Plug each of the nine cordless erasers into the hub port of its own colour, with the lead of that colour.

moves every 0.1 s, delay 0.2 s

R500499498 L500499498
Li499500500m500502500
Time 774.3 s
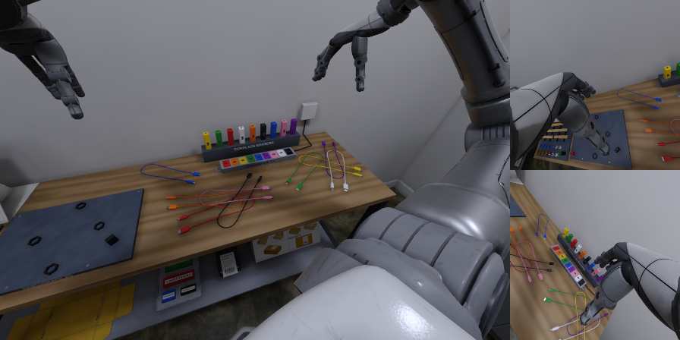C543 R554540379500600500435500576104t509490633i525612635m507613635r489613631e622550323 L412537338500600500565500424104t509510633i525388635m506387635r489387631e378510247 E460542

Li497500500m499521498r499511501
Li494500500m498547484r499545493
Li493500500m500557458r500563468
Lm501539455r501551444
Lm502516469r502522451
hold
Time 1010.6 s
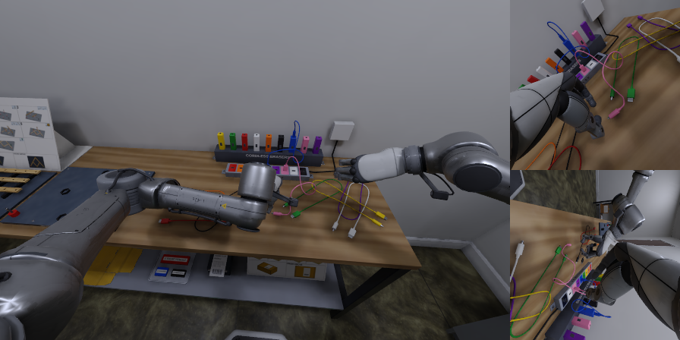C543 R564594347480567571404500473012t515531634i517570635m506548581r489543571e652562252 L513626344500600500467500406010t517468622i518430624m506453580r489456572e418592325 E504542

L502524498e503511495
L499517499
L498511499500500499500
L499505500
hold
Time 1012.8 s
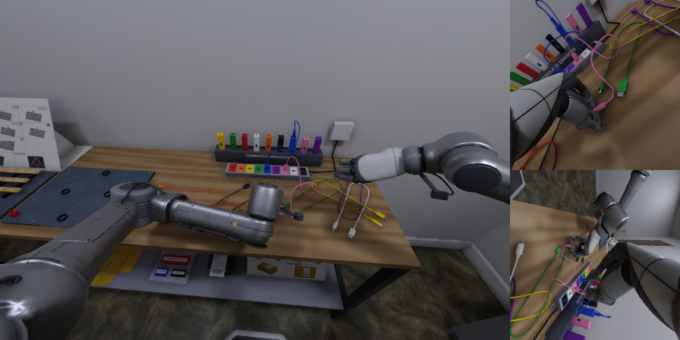C543 R564594347480567571404500473012t515531634i517570635m506548581r489543571e652562252 L516640343500600501476501403000t518459622i520437623m507453575r489456567e421599322 E504542

Lt500490497m500500497r500499497
hold
Lt501490496m500500497r500499497
Lt501490496m500499497
Lt501490497r500499498
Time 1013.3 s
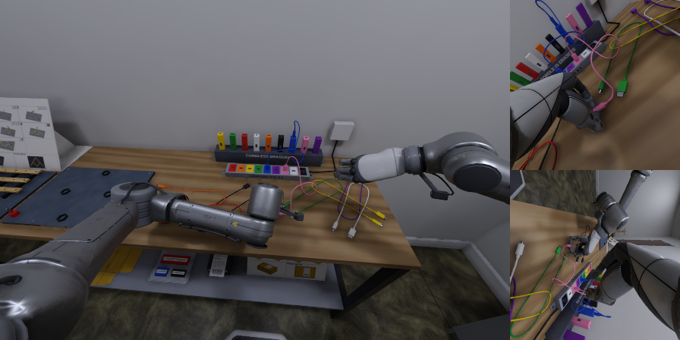C543 R564594347480567571404500473012t515531634i517570635m506548581r489543571e652562252 L516640343500600501476501403000t518459622i519437623m507453571r489455563e421599322 E504542

Rt500501500i500499500 L499497499t501490497m500498499r500499499
L499492499t501490497r500499499
L499482500t501490496
L499472501t501490496
L498466502499498496500t501490496
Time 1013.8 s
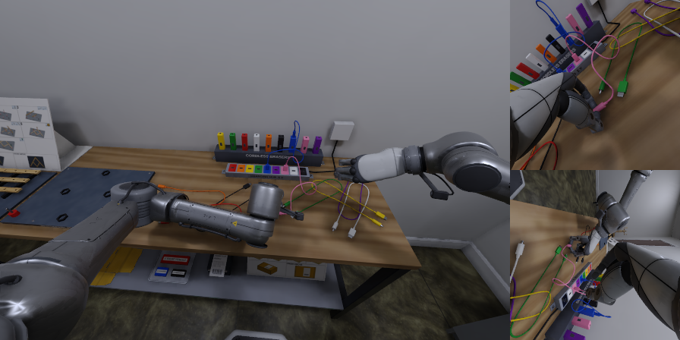C543 R564594347479567571404500473011t515532634i517569635m506548581r489543571e652562252 L516637343500600500476500403000t518459622i519437623m507451568r489454560e421598323 E504542

L496468504497496489500t501490496e487494500
L495472505496494484500t501490496e479500495
L494475506497493481500t501490496e477505491
R495497499 L494478506497493480500t501490496
R489494499 L494480507497493481500t501490496
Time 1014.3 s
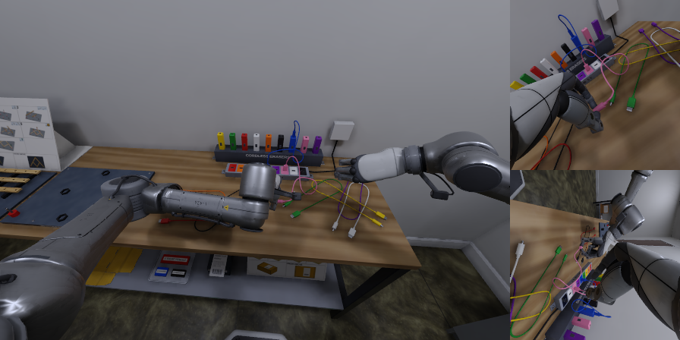C543 R564594347479567571404500473010t515532634i517569635m506548581r489543571e652562252 L515623345516599497482500402000t518459622i519437623m507451568r489454560e414595322 E504542

R481490499500499501500 L494482507498493481500t501490496
R475487500500499503500 L495484507499493480500t501490496
R471486501500498504500 L494485508499493480500t501490496
R469486501500498504500 L494485508499493480500t501490496
R469486501500498504500 L495486509500494481500t500490496
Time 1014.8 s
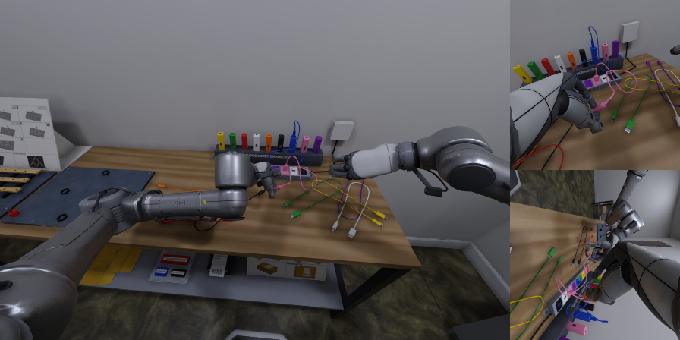C543 R554589347476567571404496471010t515532634i517569635m506548581r489543571e650565259 L514612349552585498496500400000t518459622i519437623m507451568r489454560e405603314 E504542

R470487502500498505500 L495488509501494481500t500490496
R470488503500497506500 L494488510501493480500t500490496e492523476
R469489504500496507500 L494488510501493480500t500490496e495524475
R469491505500496507500 L494488512502493480500t500491496e500525475
R469494507500496508500 L495489513503493480500t500491496e505527474
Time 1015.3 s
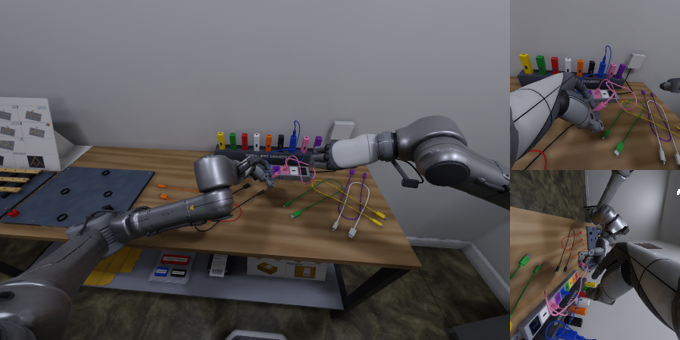C543 R541583349468565569406489468010t515532634i517569635m506548581r489543571e644571271 L513605354575566504506500400000t518459622i519437623m507451568r489454560e400614302 E504542

R471498509499495509500 L495490514503493482500t500491497
R472501512499495510500 L496491512502494485500t500491497
R474505514500495510500 L497493510502495488500t500491497
R476510516500496509500 L497495508501497491500t500490496
R480512516500497507500 L498496505501498495500t500490496
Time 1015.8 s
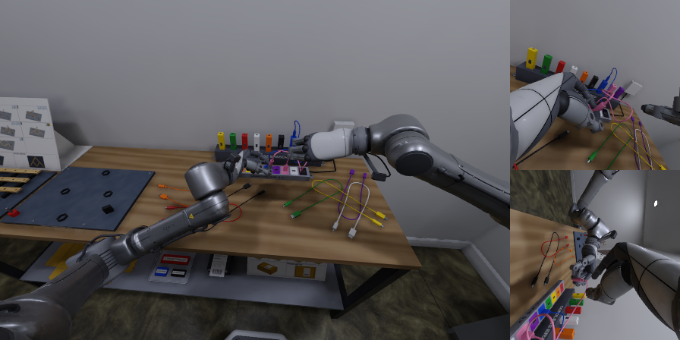C543 R525582354454560565412474461010t515532634i517569635m506548581r489543571e636581282 L512599362590541515517500401000t518459622i519437623m507451568r489454560e404625292 E504542

R484511514 L499498502t500490496
R489509511 L500499500501499499500t500491497
R492507508 Lt500491497
R494505505 Lt500490497
R495504504 Lt500490496
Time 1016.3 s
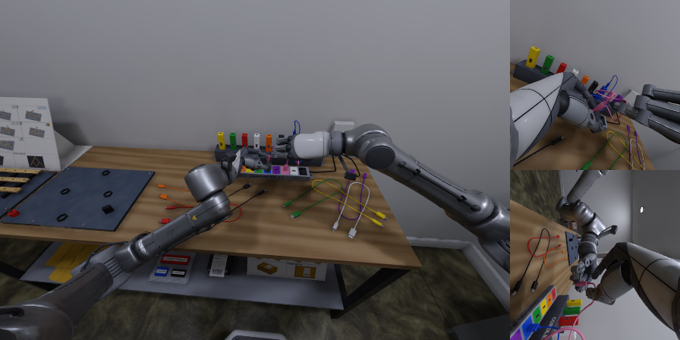C543 R517587361446556563416467457010t515532634i517569635m506548581r489543571e628588288 L511598364592534518519500402000t518459622i519437623m507451568r489454560e405627290 E504542

R496502502 Lt500490496
L499499499t500491496i502510496
Lt500491497
R500499499 Lt500491496
Lt500491496
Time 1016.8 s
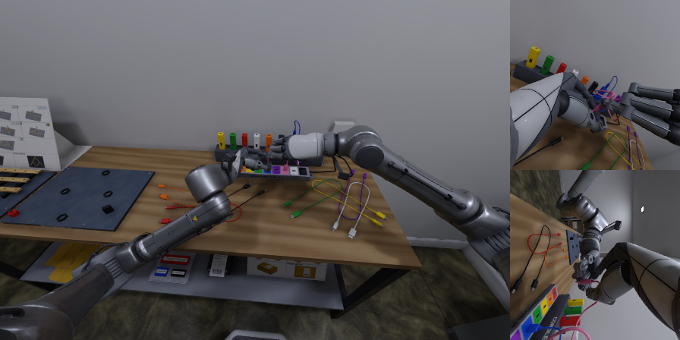C543 R515589363447556563415468457010t515532634i517569635m506548581r489543571e627589289 L511598364592534518519500402000t518459622i519437623m507451568r489454560e405627290 E504542

Lt500491496
Lt500491497
L501499499t500491497
Lt500491497
Lt500491497
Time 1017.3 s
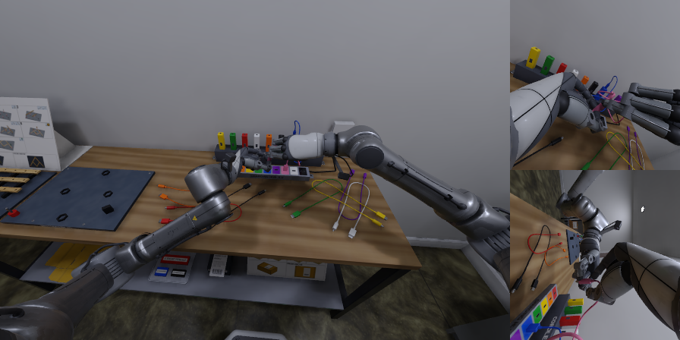C543 R515589363447556563415468458010t515532634i517569635m506548581r489543571e627589289 L511598364592534518519500402000t518459622i519437624m507451568r489454560e405627290 E504542

Lt500491497
Lt500491497
Rt500502500i499499500 Lt500491497
R498498499502501497500t500503499i500498499 Lt500491497
R496498499503501493500t501513497i502488497m500499498r500500498 Lt500491497
R494497499504501491500t500501500i500498500m500499500r500500501 Lt500491496
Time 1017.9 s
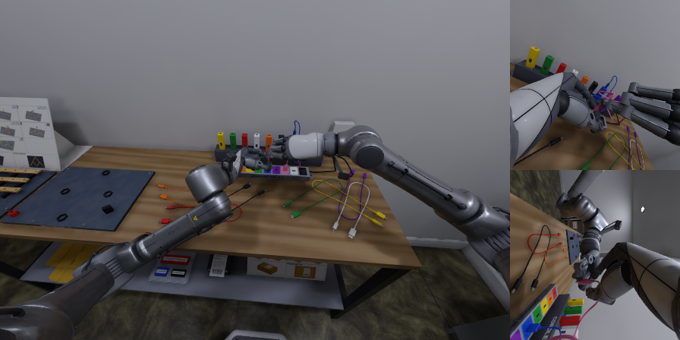C543 R515589363447556563415468458009t516533634i516569635m506548580r489543571e627589289 L511598364592534518519500402000t518459622i519437624m507451568r489454560e405627290 E504542

R494498499505501491500t500508498i501493498m500500499r500500499 Lt500491496
R494498499505502491500t501517493i502483493m500500497r500500497 Lt500491497
R495498499504502492500t499496501i499504501m500500501r500500501 Lt500491497
R497497499503501495500t498491503i498508503m500500502r500500502 Lt500491497i502510495
Rt498490503i498509503 Lt500491497
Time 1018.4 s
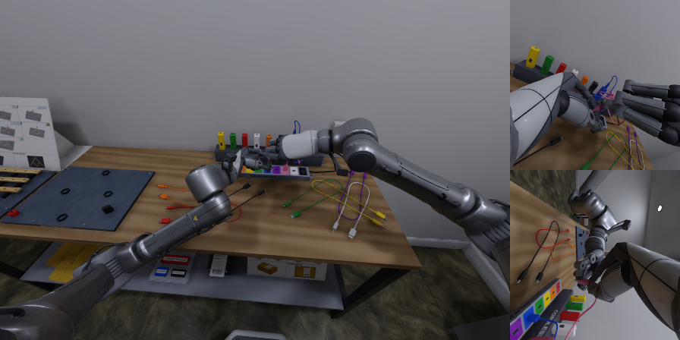C543 R513589363457558569411484458000t517542632i518559633m507547578r489543569e625585294 L512598364592534518519500402000t518459622i519437624m507451568r489454560e406627290 E504542

R500499498500500499500t499496501i499503501 Lt500491497
Rt500500499 Lt500491497
R499500499t500501500i500499500 Lt500491497
Rt500501500 Lt500491497
Lt500491496
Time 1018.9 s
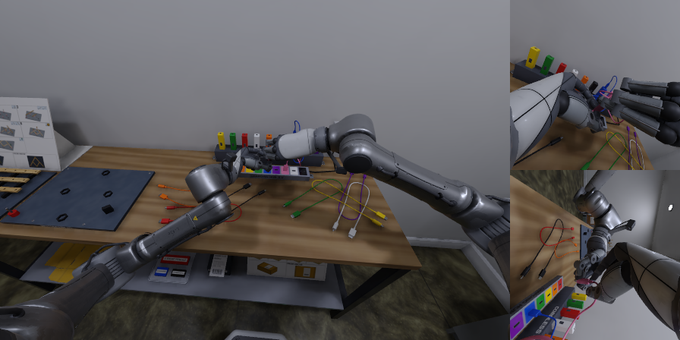C543 R513588363460559570410488458007t516534634i516567636m507547580r489543571e624584295 L511598364592534518519500402000t518459622i520437624m507451568r489454560e406627290 E504542

Rt500502500i500497500 Lt500491496
R499499498t501505500i501494500 Lt500491497
R499500497t501505500i501493500 Lt500491497
Rt501505500i501493500 Lt500491497
Rt501505500i501493499 Lt500491497
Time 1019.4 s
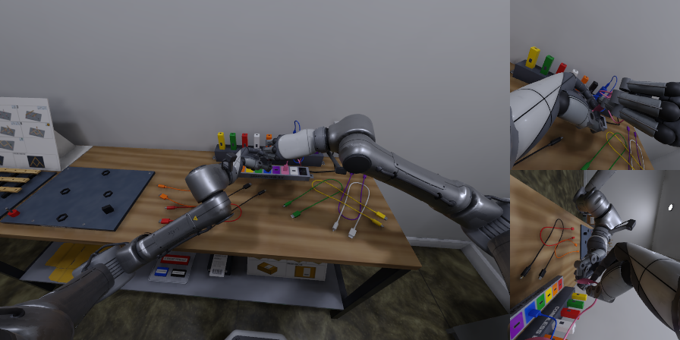C543 R512589363460559570410488458000t516538635i517562636m507547580r489543571e624585295 L511598364592534518519500402000t518459622i520437624m507451568r489454560e406627290 E504542

R499499499501500500500t500503500i500497499 Lt500491497
Rt500507498i501491497m500500499r500500499 Lt500491497
Rt502514495i503484495m500500496r500500497 Lt500491497
Rt502518494i504480493 Lt501491496
Rt502517494m500500497r500500497 Lt501491496
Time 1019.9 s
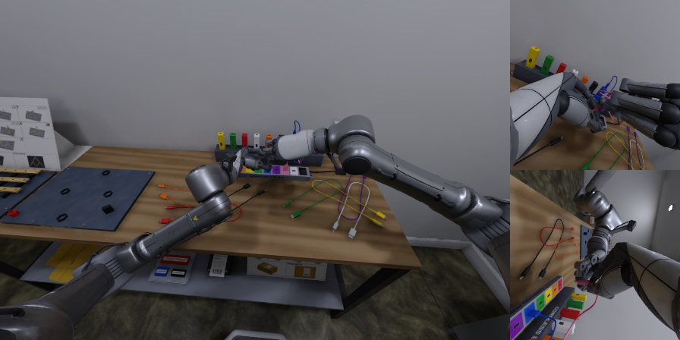C543 R512589363460558571410488458000t517540635i518558636m507547580r489543571e624585294 L511598364592534518519500402000t518459622i520437624m507451568r489454560e406627290 E504542

Rt501515495i498484494m500500497r500500497 Lt501490496i501510495
Rt501513496i491490496m500500497r500500497 Lt500493498i500505498
Rt501511497i493490496m500500497r500500497 Lt500493498
Rt501512496i500489495m500500497r500501497 Lt500502502i499498503m500502512r500503511
Rt501512496i502489496m500500497r500501497 Lt500500502i500501503
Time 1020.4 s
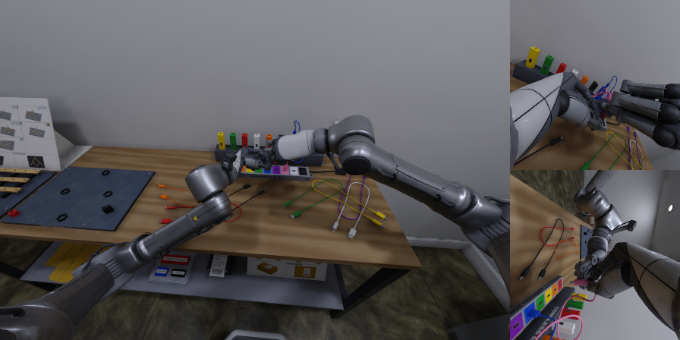C543 R512589363460558571410488458000t517543634i519553635m507547574r489543566e624585294 L511598364592534518519500402000t519454621i520442621m507451568r489454560e406627290 E504542

Rt501512496m500500497r500501497 Li500502502
Rt501512497m500500497r500501498 Lt500499500i500501500
Rt501512496m500501498 Lt501493497i501506497m500500499r500500499
Rt502513496m500501498r500502499 Lt500495498i500504498m500500497r500500497
Rt502513496 Lm500500497r500500497
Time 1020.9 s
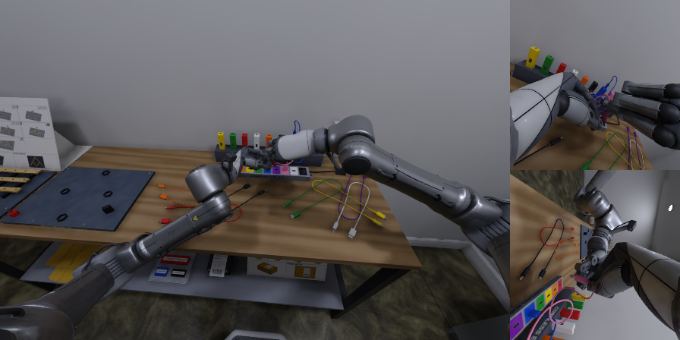C543 R512589363460558571410488458000t517543635i519553635m507547569r489545561e624585294 L511598364592534518519500402000t519455623i520442624m507453580r489457571e406627290 E504542

Rt502513496 Lm500500497r500499497
Rt502514496 Lm500500497r500499498
Rt502514496 Lr500499498
Rt502514495 Lt501497499i501503499
Rt502514495i502488495
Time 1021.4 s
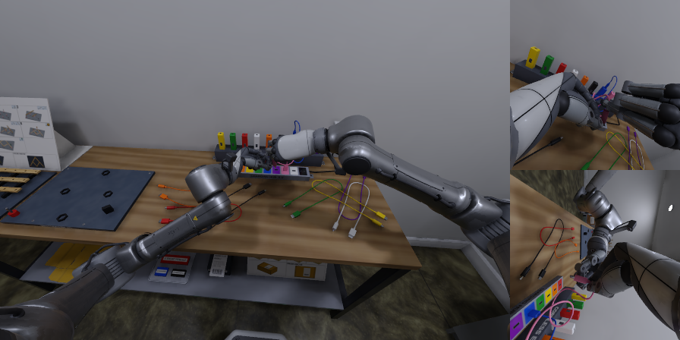C543 R512589363460558571410488458000t517542635i519553635m507548568r489547560e624585294 L511598364592534518519500402000t519454623i519442624m507453574r489456566e406627290 E504542

Rt502514495 Li501502498
Rt502514495 L497498498499500499500t500502499i500498499m500500501r500500501
Rt502515495 L495498498498500496500t499510500i499492500m500500502r500501504
Rt502513496 L493498497496500491500t498514500i498488500m500500506r500501505
Rt502513496 L494499496494500487500t498512500i498490500r500501504
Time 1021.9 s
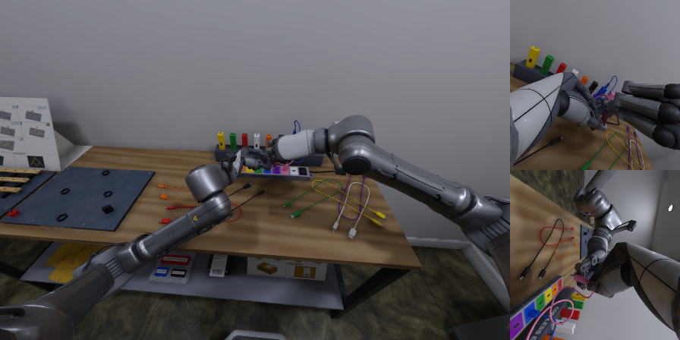C543 R512589363460558571410488458000t517544635i519552634m507548568r489547560e624585294 L511598364593533518519499402000t519456622i520440623m507453575r489456566e405628289 E504542

Rt502513496 L496500496493500485500i499494500m500500502
Rt502513496 L498501496493499484500m500500501
Rt502512496 L499501496493499483500
Rt502512496 L501501495492499483500
Rt502512496 L503502494492500484500i500501500e514514481
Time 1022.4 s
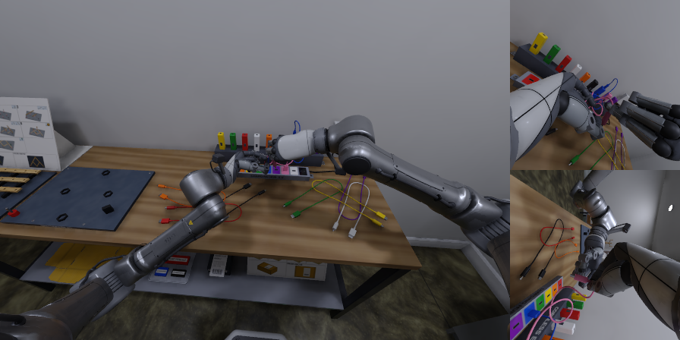C543 R512589363460558571410488458000t517544635i519552635m507548568r489547560e624585294 L509597362598509516517482403012t516470622i518428624m507453580r489457571e409635279 E504542

Rt502512496 L504502494493500485500e515513482
Rt502512496 L504502495495500488500t500499500e514511485
Rt502512496 L503501496496500491500e512508489
Rt502512496 L502501497e507504495
Rt502512496 Le503501499
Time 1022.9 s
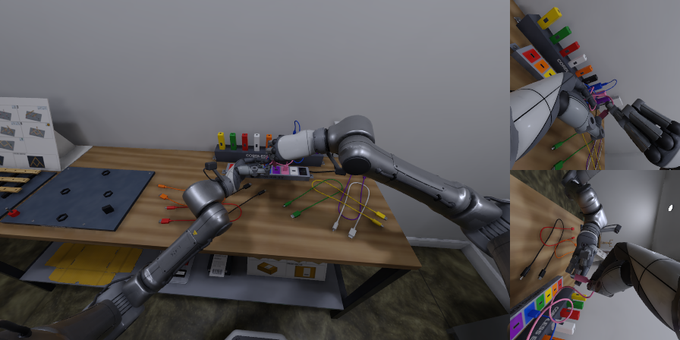C543 R512589363460558571410488458000t517544635i519552635m507548568r489547560e624585295 L511597360598488516511468406012t516469622i518429624m507453580r489457571e415642271 E504542

Rt502512496
Rt502512496
Rt502512496 L500499499
Rt502512496 L503498499
Rt502512496 L506498499
Rt502512496 L507498499
Rt502512496 L507498499
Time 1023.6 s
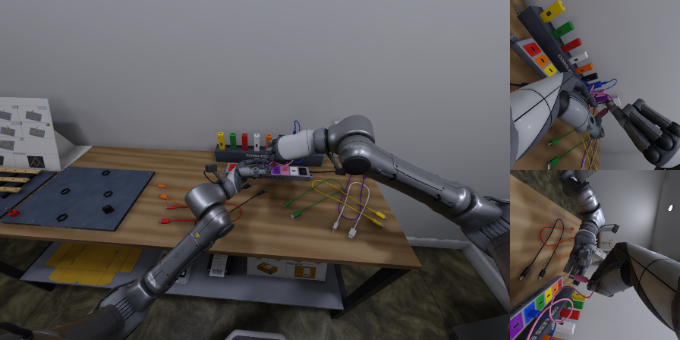C543 R512589363460558571410488458000t517544635i519552635m507548568r489547560e624585295 L512597360598487516511467406011t516469622i518429624m507453580r489457571e418642270 E504542

Rt502512496 L507497499
Rt502512496 L507498499
Rt502512496 L504498500
Rt502512496
Rt502512496
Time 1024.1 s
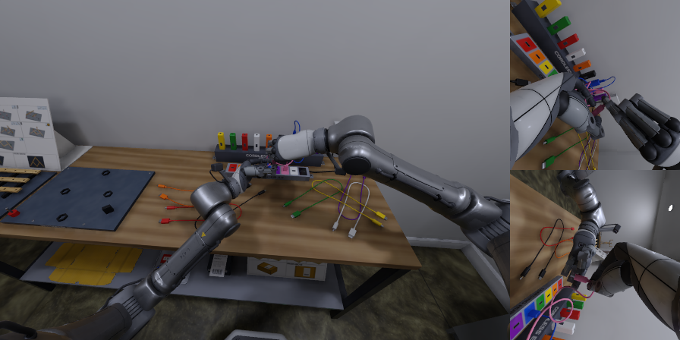C543 R512589363460558571410488458000t517544635i519552635m507548568r489547560e624585294 L516597360598487516511467406011t516469622i518429624m507453580r489457571e421643271 E504542

Rt502512496
Rt502512496
Rt502512496
Rt502512496 Lt500497500i500504500
Rt502512496 L500500499t501495500i500505500
Rt502512496 Lt501495500i501505500
Rt502512496 Lt501495500i501505500
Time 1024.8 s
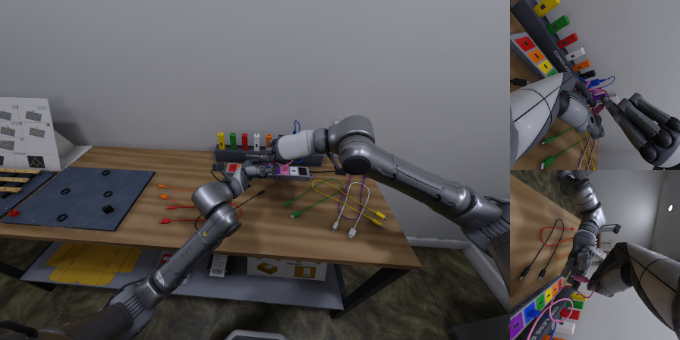C543 R512589363460558571410488458000t517544635i519552635m507548568r489547560e624585294 L516597360598487516511467406007t517466622i518432624m507453580r489457571e421643271 E504542

Rt502512496 L500499499t501495500i501505500
Rt502513496 Lt500499500i500505500
Rt502513496 Lt500499500i500501500
Rt502512496 Lt501493498i501506497m500500499r500500499
Rt501512496 Lt501487495i502511493m500500496r500500497
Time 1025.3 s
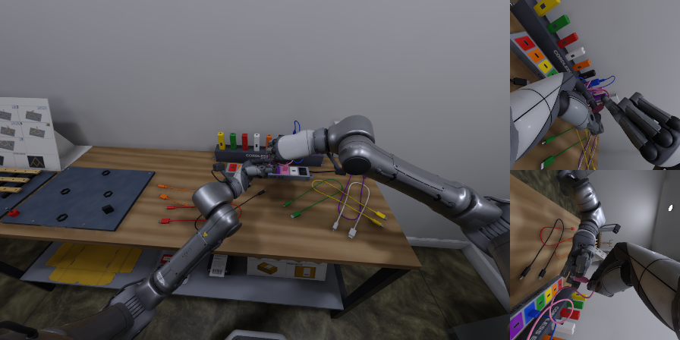C543 R512589363460558571410488458000t517544635i519552635m507548568r489547560e624585294 L516597360598487516511467406001t517463623i519437625m507453580r489457571e421643271 E504542

Rt501512496 Lt502484493i503515491
Rt501512496 Lt501485494m500500496r500500497
Rt501512496 Lt501485495i502514493m500500497r500500497
Rt501513496 Lt501486495m500500497r500500497
Rt502513496 Lt501486495m500500497r500499497
